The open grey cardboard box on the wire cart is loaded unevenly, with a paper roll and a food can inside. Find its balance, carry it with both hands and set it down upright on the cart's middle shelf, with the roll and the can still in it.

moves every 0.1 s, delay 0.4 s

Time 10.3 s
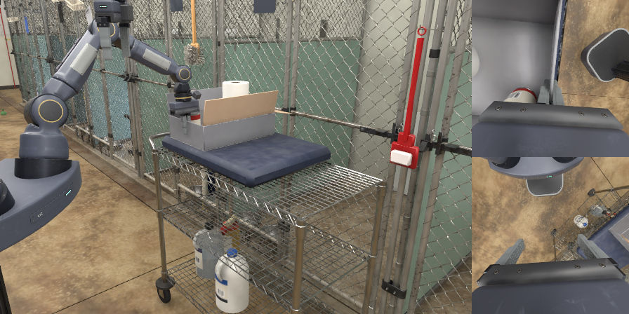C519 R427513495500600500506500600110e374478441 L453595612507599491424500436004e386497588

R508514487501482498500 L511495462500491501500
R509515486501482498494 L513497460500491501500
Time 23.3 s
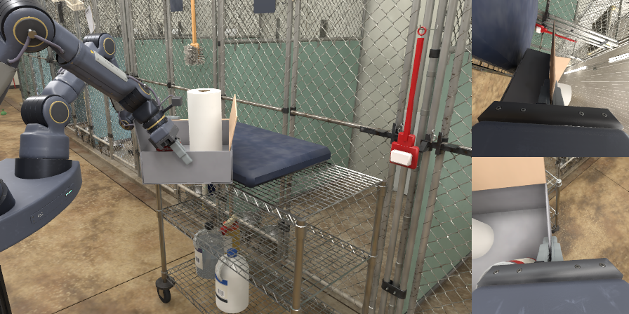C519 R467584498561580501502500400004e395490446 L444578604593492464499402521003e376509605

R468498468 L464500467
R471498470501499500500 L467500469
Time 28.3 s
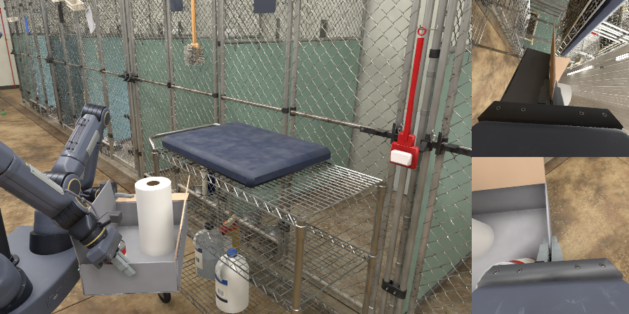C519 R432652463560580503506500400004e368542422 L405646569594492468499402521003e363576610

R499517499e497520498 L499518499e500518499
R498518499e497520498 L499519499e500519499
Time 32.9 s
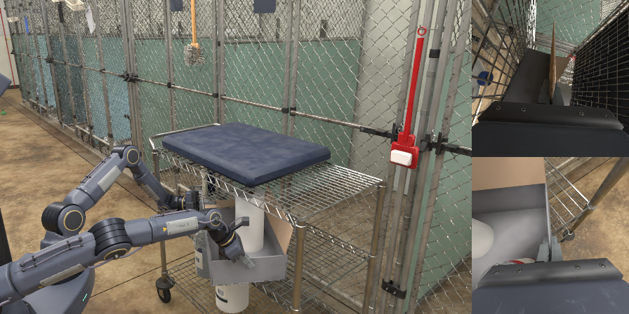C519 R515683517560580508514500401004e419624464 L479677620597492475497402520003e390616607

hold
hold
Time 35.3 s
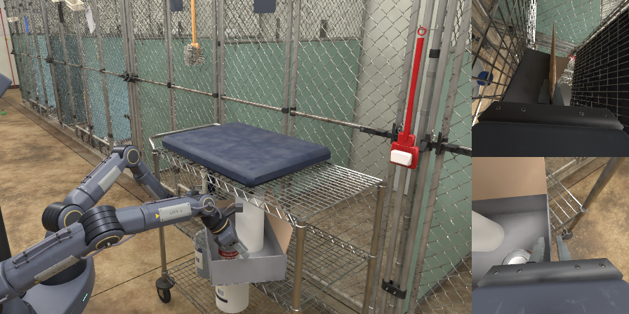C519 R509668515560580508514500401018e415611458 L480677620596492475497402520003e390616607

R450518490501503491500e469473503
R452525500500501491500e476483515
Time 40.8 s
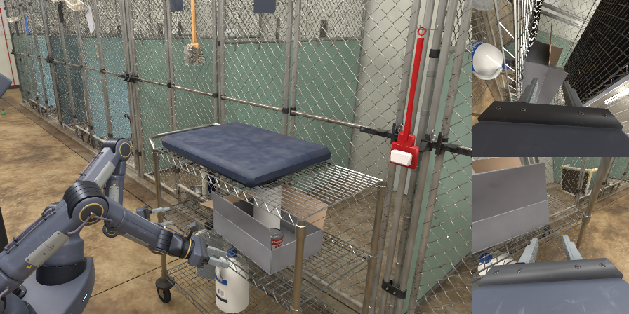C519 R494679520590541515517500401050e404600468 L434677596595492529487402517050e382609607

hold
hold
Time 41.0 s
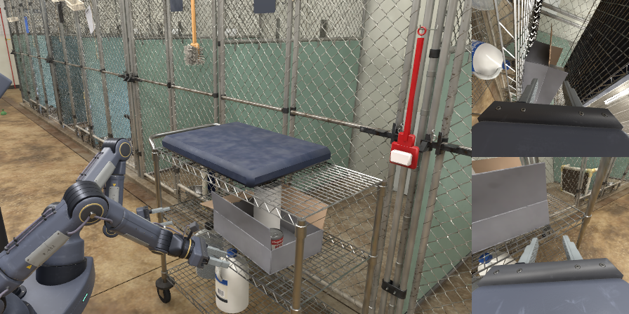C519 R494679520590541515517500401050e404600468 L434677596595492529487402517050e382609607

hold
hold
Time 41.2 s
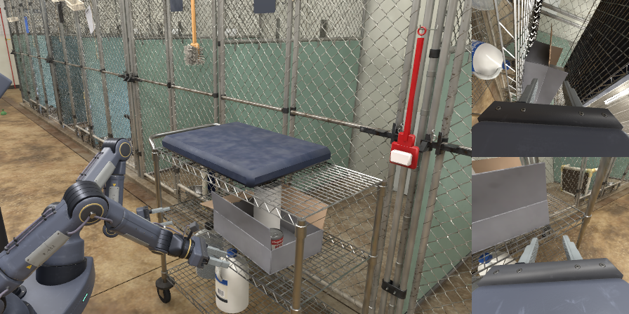C519 R494679520590541515517500401050e404600468 L434677596595492529487402517050e382609607

hold
hold
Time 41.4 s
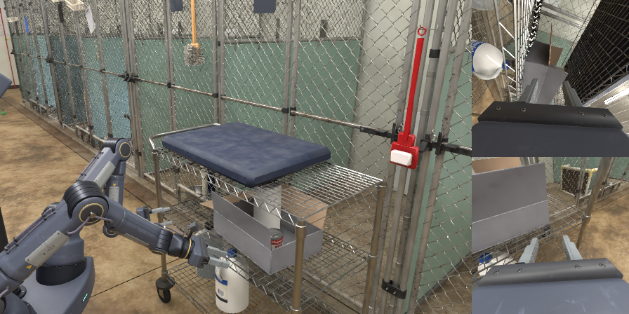C519 R494679520590541515517500401050e404600468 L434677596595492529487402517050e382609607

done
